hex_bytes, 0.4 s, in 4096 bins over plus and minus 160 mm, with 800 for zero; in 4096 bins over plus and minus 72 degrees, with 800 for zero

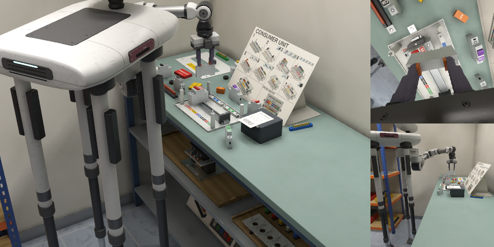R 60 892 2064, 0 100 1, 95 -1 32, 44. Base. Camera 1077, -1 50 87, 100 3 0

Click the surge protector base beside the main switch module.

64868C8E48088016EEADA800800800
